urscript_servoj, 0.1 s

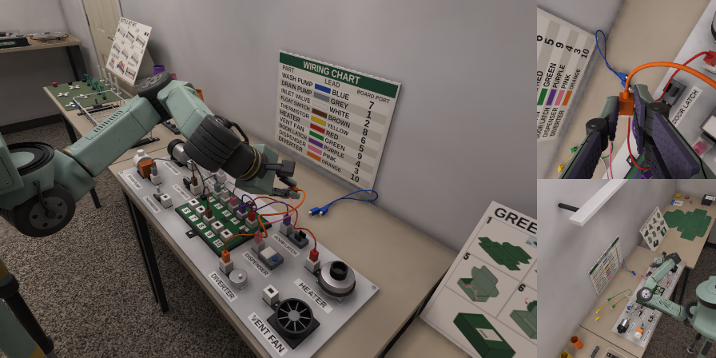R joints -15 111 73 119 110 105 -36, 652 -306 1046, 73 -3 -68, -62 -44 -65, 15. Torso joints 618. Base. Camera 241 -679 1450, 56 60 -57, 74 -67 3
servoj([-0.2555, 1.9312, 1.2699, 2.0791, 1.9213, 1.8241, -0.6309])
rq_move(223)
set_torso([0.618])
set_base([0.000, 0.000, 0.0000])

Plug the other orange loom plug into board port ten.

servoj([-0.2566, 1.9319, 1.2679, 2.0806, 1.9204, 1.8249, -0.6306])
rq_move(255)
set_base([-0.001, 0.001, 0.0000])
